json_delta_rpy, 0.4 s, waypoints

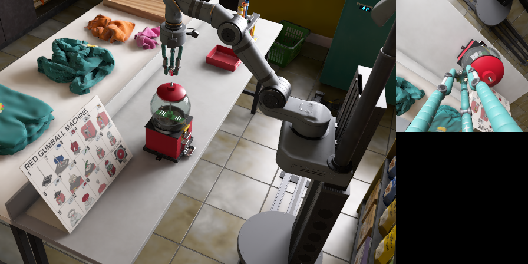R 642 -85 352, 0 0 -100, -96 29 0, 32. Base. Camera 246 1312 1362, 13 -72 -68, -96 -25 8

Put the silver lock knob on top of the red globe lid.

{"arm": {"position": {"x": -20.1, "y": 65.3, "z": 43.1}, "rotation": {"roll": 0.3, "pitch": 0.3, "yaw": 20.7}, "grip": 0.17}, "base": {"forward": 0.0, "left": -0.6, "turn_left": 0.0}}
